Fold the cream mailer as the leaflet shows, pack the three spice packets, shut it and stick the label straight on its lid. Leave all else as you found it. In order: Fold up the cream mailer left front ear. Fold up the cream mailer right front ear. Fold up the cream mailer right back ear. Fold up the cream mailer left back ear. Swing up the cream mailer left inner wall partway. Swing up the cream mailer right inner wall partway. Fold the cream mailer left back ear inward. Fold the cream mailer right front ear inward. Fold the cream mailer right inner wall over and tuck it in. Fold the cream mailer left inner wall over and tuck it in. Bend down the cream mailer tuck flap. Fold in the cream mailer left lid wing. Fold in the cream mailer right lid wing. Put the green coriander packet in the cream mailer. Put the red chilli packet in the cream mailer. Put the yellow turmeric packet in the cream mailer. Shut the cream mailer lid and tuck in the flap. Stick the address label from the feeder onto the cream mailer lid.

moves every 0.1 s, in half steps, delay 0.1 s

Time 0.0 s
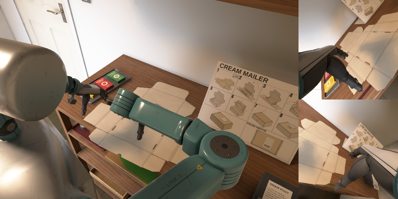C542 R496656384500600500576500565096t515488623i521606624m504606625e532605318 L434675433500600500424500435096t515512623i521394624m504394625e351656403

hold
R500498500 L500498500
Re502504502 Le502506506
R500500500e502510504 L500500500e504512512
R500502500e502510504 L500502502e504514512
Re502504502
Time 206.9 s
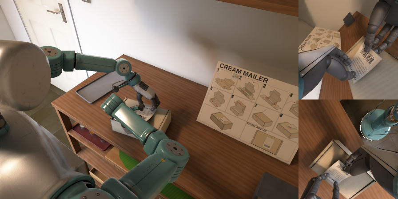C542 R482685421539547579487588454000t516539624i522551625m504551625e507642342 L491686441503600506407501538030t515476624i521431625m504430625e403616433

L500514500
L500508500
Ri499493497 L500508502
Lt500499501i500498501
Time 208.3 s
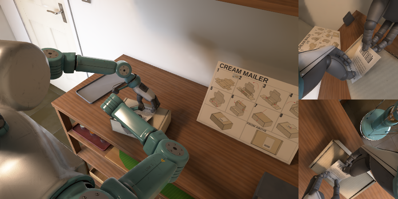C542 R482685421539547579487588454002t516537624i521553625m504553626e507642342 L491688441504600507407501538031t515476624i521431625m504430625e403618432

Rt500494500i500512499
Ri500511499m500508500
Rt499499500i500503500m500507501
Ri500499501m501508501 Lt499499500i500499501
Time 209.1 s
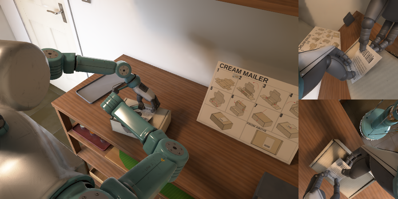C542 R482684422539547579487588454017t515530624i521564625m505560624e507642342 L491688441504600506407502538029t514475624i521431626m504430625e403618432

R502506494m500510502
R496506484m500510502
R490504470m500510502
R482502452m500510503
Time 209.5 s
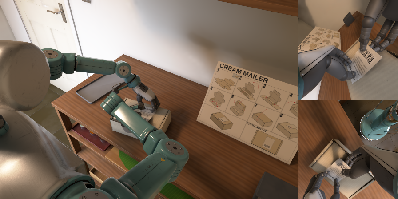C542 R481684420539547579487588454017t515530624i521564625m504562624e508643341 L491688441505600506407502538030t515476624i521431626m504430625e403618432

R482496440t500496500i500503500m500513503 L498508502t500500501
R510478436t500494500i500506500m500506500 L498498502t500500501
R546466434t500496500i500504500m500498499 L496488498i501497500
R572454440t500493500i500507500m500500498e566488444 L492482484
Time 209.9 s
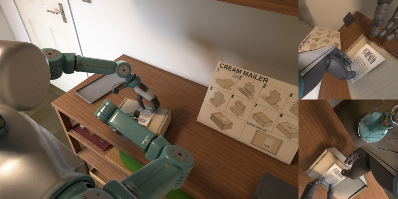C542 R481681407539547579487588454029t515526624i521567625m504574626e515643334 L491687441504600506407501538031t515476625i521430626m504430625e402617433

R576452450t500491500i500509500m500505499 L486484470i500501500
R550468470m500506500 L486498470
R520488490 L488512478i499502500
L494522490
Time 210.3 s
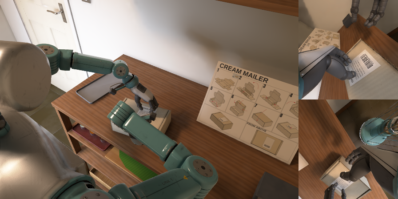C542 R493673398539547579487588454042t515519624i521576625m504576625e524641327 L489685436504600507407501538031t515476625i521430626m504430625e399614434

L498522496e504506498
L502514500
L500508500t500499499
L500498500
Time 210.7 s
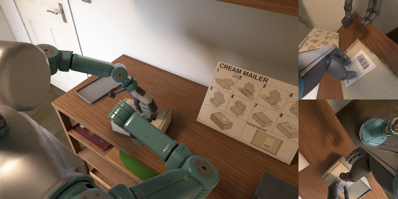C542 R493673398539547579487588454045t515517624i521577625m504577626e524641327 L488688435504600507407501538031t515477625i521431626m504430625e399615434

L498488498
L492482484
R500498500 L486484472
L486498470
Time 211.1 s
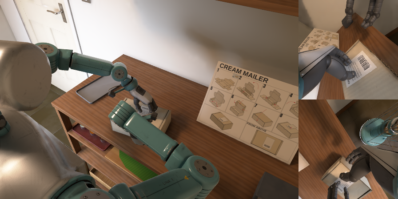C542 R493673399539547579487588454045t515517624i521577625m504577626e524641327 L487686433503600507407501538030t515475624i521431626m504430625e397612435

L490512480
L496522488
L498522496
L500514498
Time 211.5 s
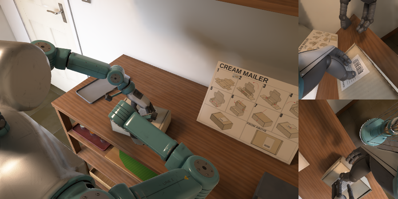C542 R493673399539547579487588454045t515517624i521577625m504577626e524641327 L486688429504600507407501538030t515475624i521431626m504430625e397613435

hold
L498496500i501499500
L498486498e500482502
L494480486
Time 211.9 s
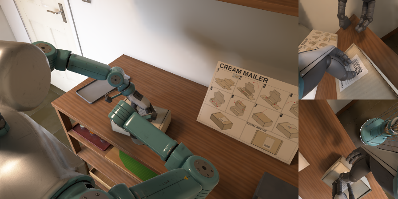C542 R493673399539547579487588454045t515517624i521577625m504577626e524641327 L485688429504600507407501538030t515475624i521431626m504430625e396611436

L488484472
L486498472
L490512480
L496522490
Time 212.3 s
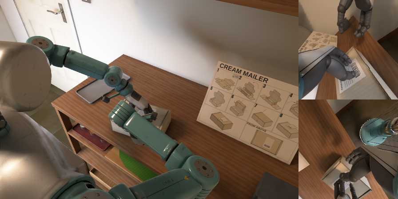C542 R493673399539547579487588454045t515517624i521577625m504577626e524641327 L483686424504600507407501538030t515475624i522431626m504430625e395608436

L500522496
L500516500
hold
Li499499500
